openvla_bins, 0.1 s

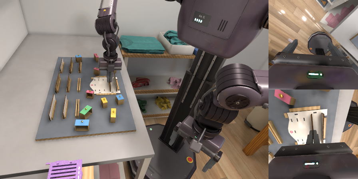R -133 -53 873, -13 78 62, 97 -4 25, 2. L 171 204 517, -14 77 62, -73 -50 47, 110. Base. Camera 564, 14 -78 -62

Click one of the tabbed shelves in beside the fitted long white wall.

128 129 129 128 128 128 0 129 128 128 128 128 128 255 128 128 128
